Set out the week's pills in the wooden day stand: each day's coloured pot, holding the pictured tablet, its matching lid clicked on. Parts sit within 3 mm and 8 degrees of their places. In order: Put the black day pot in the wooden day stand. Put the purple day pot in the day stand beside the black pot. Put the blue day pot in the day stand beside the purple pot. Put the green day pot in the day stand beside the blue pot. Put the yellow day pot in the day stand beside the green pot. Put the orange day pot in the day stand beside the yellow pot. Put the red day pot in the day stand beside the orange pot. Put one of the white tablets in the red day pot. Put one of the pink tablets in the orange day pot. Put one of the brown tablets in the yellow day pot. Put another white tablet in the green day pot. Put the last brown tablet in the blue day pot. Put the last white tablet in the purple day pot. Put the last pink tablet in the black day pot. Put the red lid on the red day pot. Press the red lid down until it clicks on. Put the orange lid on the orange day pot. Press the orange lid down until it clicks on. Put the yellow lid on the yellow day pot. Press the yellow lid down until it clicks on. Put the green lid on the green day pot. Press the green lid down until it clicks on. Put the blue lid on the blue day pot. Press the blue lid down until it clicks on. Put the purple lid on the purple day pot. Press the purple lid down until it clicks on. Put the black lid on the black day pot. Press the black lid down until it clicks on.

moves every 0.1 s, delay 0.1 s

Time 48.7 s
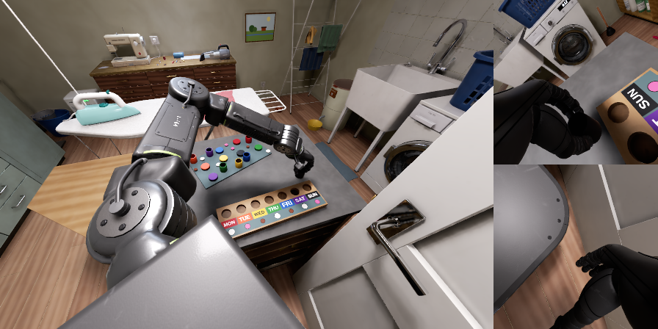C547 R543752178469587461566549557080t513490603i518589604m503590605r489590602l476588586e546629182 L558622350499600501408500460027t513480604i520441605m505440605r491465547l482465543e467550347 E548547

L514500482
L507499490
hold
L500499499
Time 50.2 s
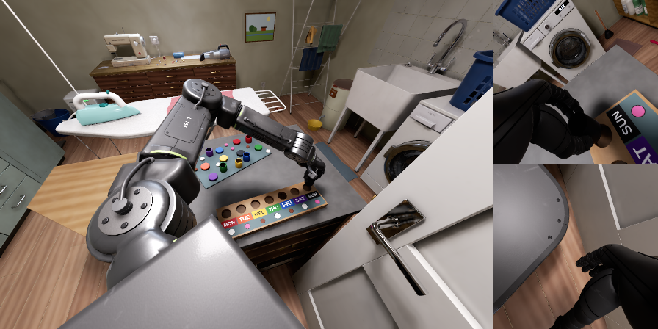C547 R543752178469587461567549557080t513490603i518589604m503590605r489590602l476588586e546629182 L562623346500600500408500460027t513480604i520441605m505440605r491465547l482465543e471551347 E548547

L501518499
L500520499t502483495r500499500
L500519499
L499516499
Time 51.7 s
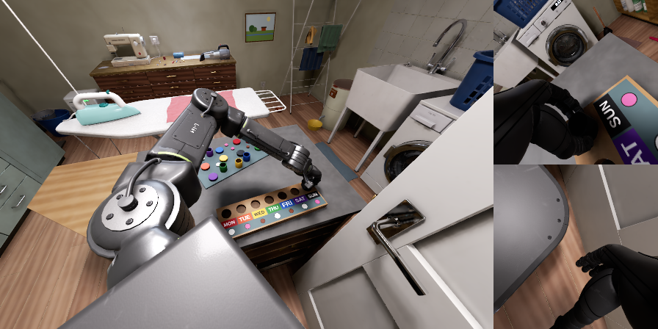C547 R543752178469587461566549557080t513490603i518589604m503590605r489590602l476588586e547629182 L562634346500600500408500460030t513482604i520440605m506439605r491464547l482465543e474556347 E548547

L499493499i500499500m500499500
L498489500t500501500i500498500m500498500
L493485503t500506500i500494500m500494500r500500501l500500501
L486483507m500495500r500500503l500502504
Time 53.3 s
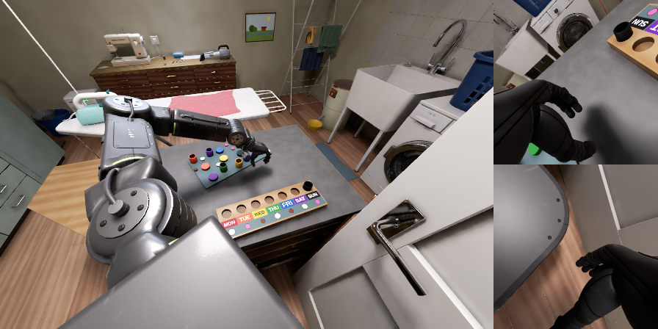C547 R543752178469587461567549557080t513490603i518589604m503590605r489590602l476588586e547629182 L509627373500600500408500460041t513488604i520434605m506433605r491466555l482467550e424555333 E548547

L438499530
L439499530
L439499530
L439499530e489507489
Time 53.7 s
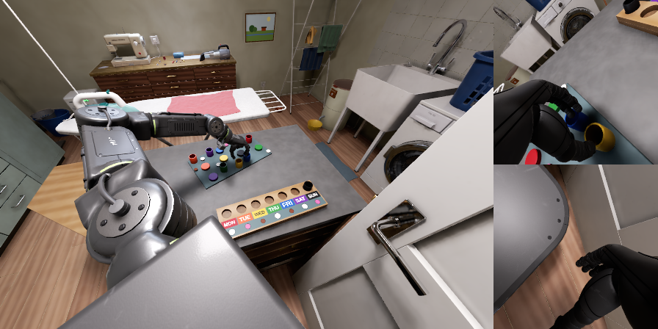C547 R543752178469587461567549557080t513490603i518589604m503590605r489590602l476588586e547629182 L485627385500600500408500460041t513488604i520434605m506433605r491467556l482467550e417557326 E548547

L439499530
L441500529
L447500525
L456499521
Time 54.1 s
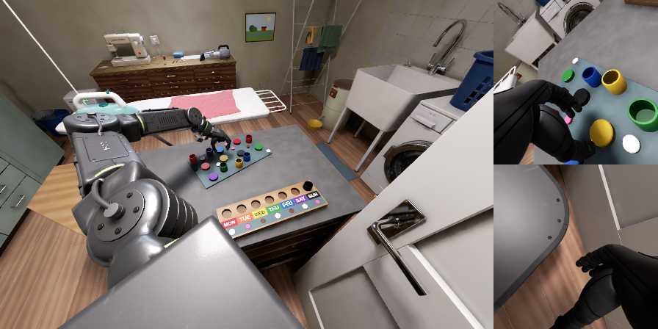C547 R543752178469587461567549557080t513490603i518589604m503590605r489590602l476588586e548629182 L464627395501600500408501460041t513488604i520434605m506433605r491467556l482467550e415558324 E548547

L469499515
L480499510
L490499505
hold
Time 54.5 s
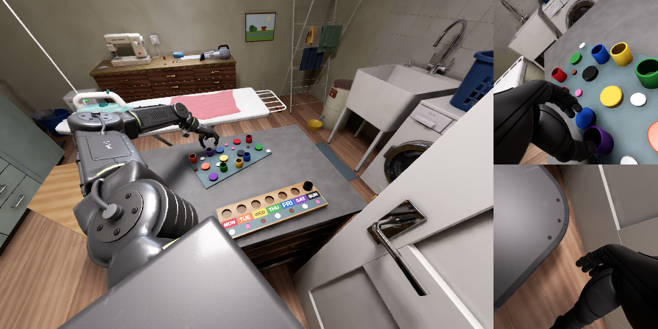C547 R543752178469587461567549557080t513490603i518589604m503590605r489590602l476588586e548629181 L456627400501600500408501460041t513488604i520434605m506433605r491467556l482467550e416558326 E548547

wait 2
L500499499
hold
L499502498
L499508495
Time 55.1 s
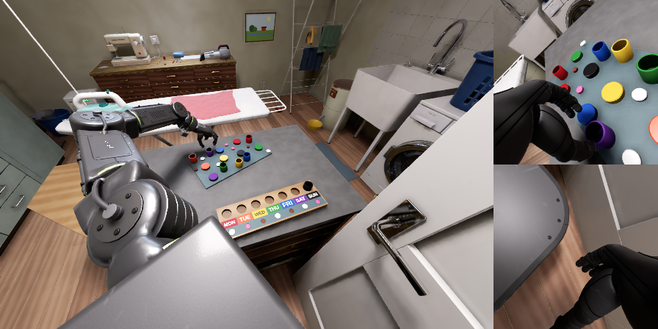C547 R543752178469587461567549557080t513490603i518589604m503590605r489590602l476588586e548629181 L455627400500600500408500460041t513488604i520434605m506433605r491467556l482467550e417558326 E548547

L498515495
L499519496
L499518498
L500514498
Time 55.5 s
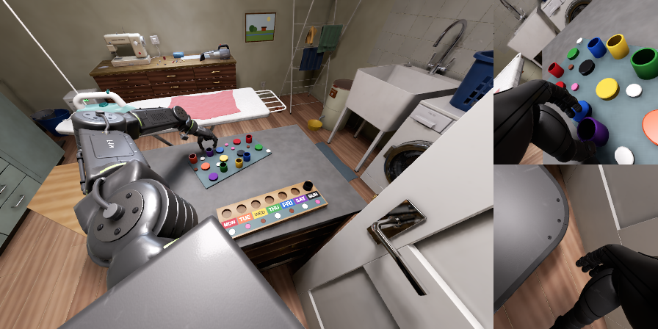C547 R543752178469587461567549557080t513490603i518589604m503590605r489590602l476588586e548629181 L455633399500600500408500460041t513488604i520434605m506433605r491467556l482467550e418558327 E548547

L500509499t500495500i500505500m500505500
Lm500510500
L500501499i500505500m500505500
Lt499496500i500504500m500505500
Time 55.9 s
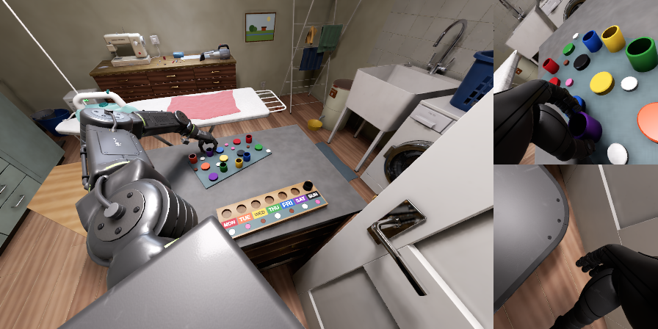C547 R543752178469587461567549557080t513490603i518589604m503590605r489590602l476588586e548629181 L454635399500600500408500460032t513484604i520438605m506440605r491467556l482467550e419558328 E548547

Lt499501500i500504500m499500500
Lt500498500i500501500m500502500
Lt501490498i499503499m500505498r500500498l500500499
Lt502482496i499506498m500508497l501500498
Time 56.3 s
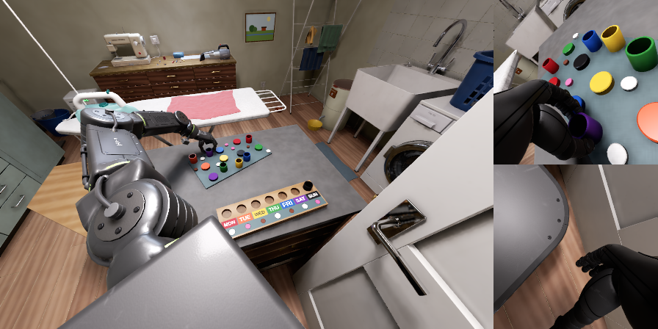C547 R543752178469587461567549557080t513490603i518589604m503590605r489590602l476588586e548629181 L455635399500600500408500460030t513483604i520441605m505441605r491467555l482467550e419558328 E548547

Li499507498r500500497
Lt501483495i499509498m499509497l501499498
L501499498t501483496r500500498l501500498
Lr500500498l500500498
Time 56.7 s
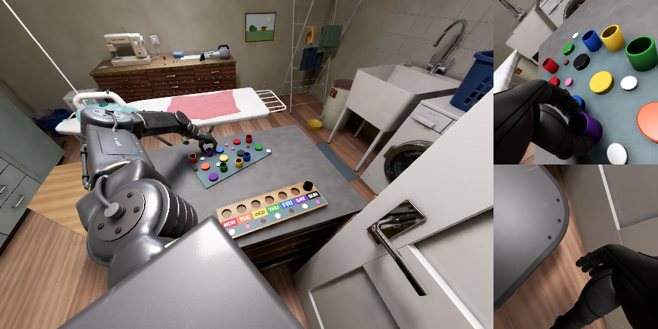C547 R543752178469587461567549557080t513490603i518589604m503590605r489590602l476588586e548629181 L455635399500600500408500460027t513481604i520441605m505442605r492467553l482467547e419558328 E548547

Lr500500498l500500498
hold
Lr500500498l500500498
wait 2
L501494499r500499498l500499499
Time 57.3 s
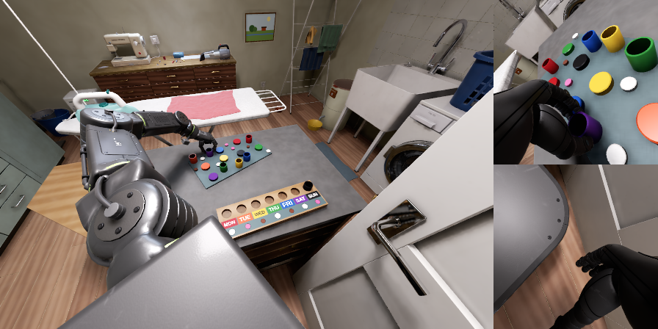C547 R543752178469587461567549557080t513490603i518589604m503590605r489590602l476588586e548629181 L455636399500600500408500460027t513481604i520441605m504442605r492467549l482467544e419558328 E548547

L503488498500501500500
L509478494500503500500
L517471488500505500500
L530469480500507500500
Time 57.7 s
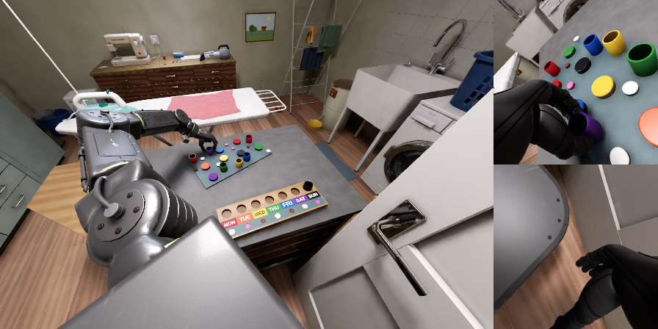C547 R543752178469587461567549557080t513490603i518589604m503590605r489590602l476588586e548629181 L457631398500600500407500462027t513481604i520441605m504442605r492466548l482466543e416558325 E548547

L542473473500510500500
L552481467500512500500
L557490464500513500500
L559496463500514500500
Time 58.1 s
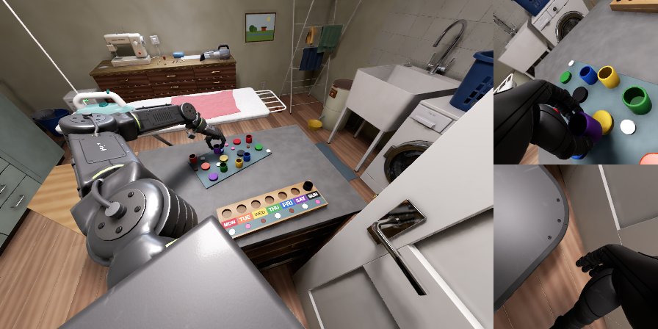C547 R543752178469587461567549557080t513490603i518589604m503590605r489590602l476588586e548629182 L471623389500600500404500474027t513481604i520441605m504442605r492466548l482466543e414557323 E548547

L560498462500515499500
L560499462499516499500
L560499462499516499500
L560500462499516500500
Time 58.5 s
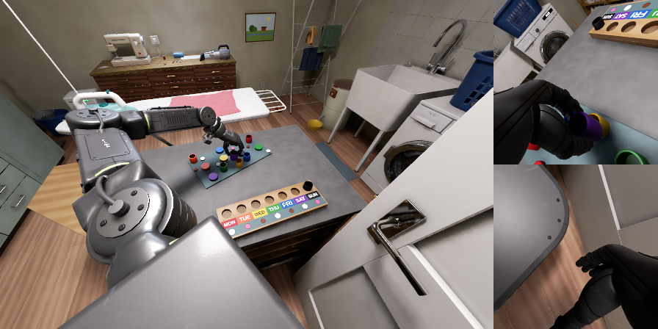C547 R543752178469587461567549557080t513490603i518589604m503590605r489590602l476588586e548629182 L492622376500600500400500491027t513481604i520441605m504442605r492466548l482466543e419556328 E548547

L560500462500516500500
L560500461500516499500
L559499461500516499500
L559499461499515499500e542494523
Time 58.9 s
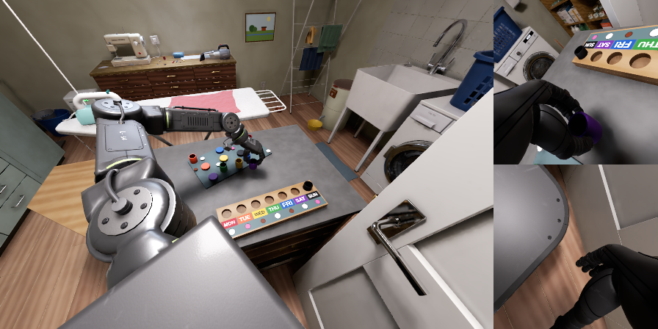C547 R543752178469587461567549557080t513490603i518589604m503590605r489590602l476588586e548629181 L513622363499600500401499511027t513481604i520441605m504442605r492466548l482466543e430554336 E548547

L559499462500515500500e547493523
L559499463500513500500e550493521
L557499464500512499500e551494517
L550499467500510499500
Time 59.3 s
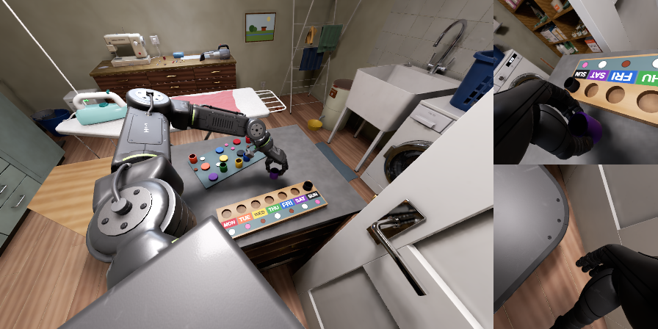C547 R543752178469587461566549557080t513490603i518589604m503590605r489590602l476588586e547629182 L533623351499600500404499528027t513481604i520441605m504442605r492466548l482466543e447552344 E548547

L542498472500508499500
L530498479500505499500
L520499486500503499500
Lt500483495m501508498r500499499l500499499
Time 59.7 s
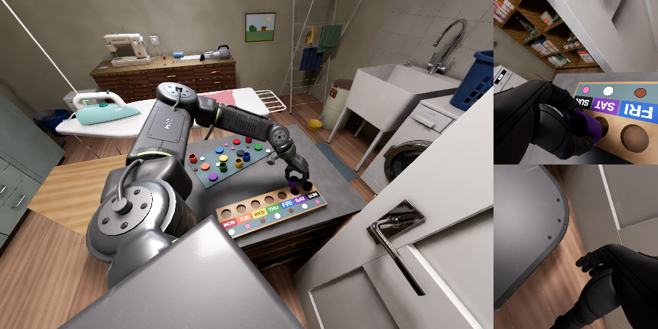C547 R543752178469587461566549557080t513490603i518589604m503590605r489590602l476588586e547629182 L547622342500600500407500536027t513481604i520441605m504442605r492466548l482466543e458552346 E548547

L504499497
hold
L500499499
hold
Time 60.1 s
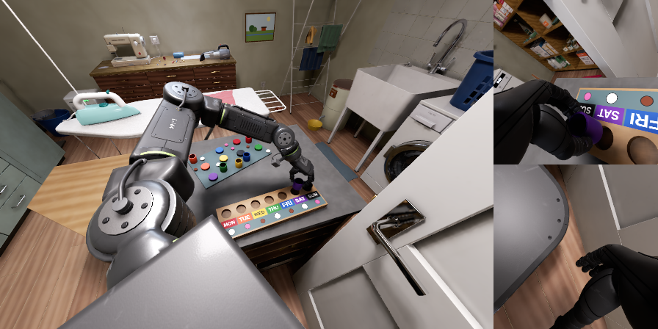C547 R543752178469587461567549557080t513490603i518589604m503590605r489590602l476588586e547629182 L549622341500600500407500537027t512481604i520441605m506441605r492465547l482465542e460552347 E548547

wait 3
L499500499
hold
hold
L499499499t502483496m499509497r500499500
hold
hold
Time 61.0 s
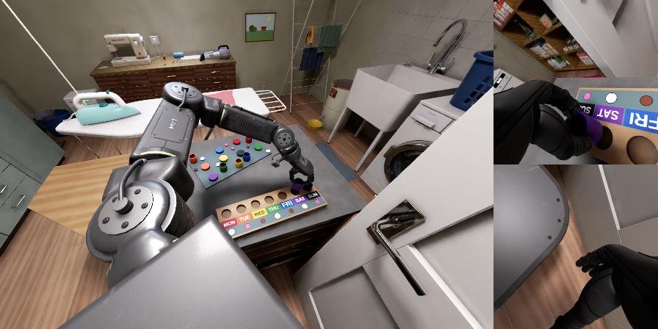C547 R543752178469587461567549557080t513490603i518589604m503590605r489590602l476588586e547629182 L549623341500600500407500537027t512481604i520441605m505442605r492464547l482465542e459552347 E548547

L500506500
L500512500
L500518500
L500519500
